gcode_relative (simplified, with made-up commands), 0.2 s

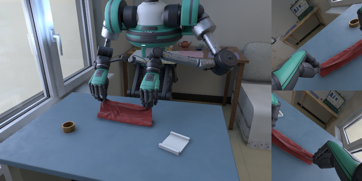R 422 -138 86, -1 5 -100, 100 0 -1, 0, tips 15 40 125, 22 52 126, 3 49 125, -12 47 121, -28 49 110. L 428 62 86, -1 -3 -100, -100 -1 1, 0, tips 14 -43 124, 22 -49 125, 3 -50 125, -12 -47 122, -27 -49 109. Base. Camera 1180 264 478, -88 -29 -39, -30 95 -3

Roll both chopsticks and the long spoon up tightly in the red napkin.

T1 G91 G1 X13.1 Y0.3 Z9.1
T2 G91 G1 X11.7 Y-0.3 Z8.9
